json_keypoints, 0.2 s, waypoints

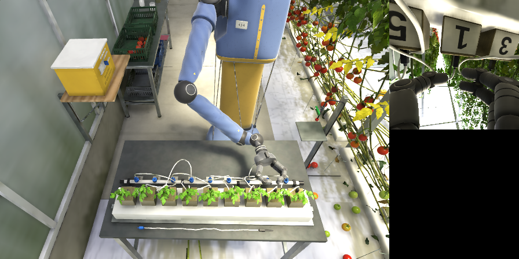R 904 175 976, 95 33 -2, -33 94 -8, 24, tips 0 -23 159, 15 24 161, -15 22 160. Base. Camera 1507 -84 2056, -63 -13 -77, -15 99 -4
{"arm": {"points": [790.4, 136.0, 978.2, 910.9, 154.5, 977.7, 896.6, 195.8, 974.3], "thumb": [0.0, -23.5, 158.8], "index": [15.2, 24.0, 160.6], "middle": [-15.2, 21.8, 159.9]}, "base": [0.0, 0.0, 0.000]}

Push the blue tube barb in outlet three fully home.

{"arm": {"points": [770.2, 121.0, 997.9, 892.4, 134.9, 998.5, 874.6, 185.8, 994.4], "thumb": [0.0, -32.5, 159.3], "index": [15.2, 31.0, 160.6], "middle": [-15.2, 30.8, 160.9]}, "base": [0.1, -0.3, 0.000]}
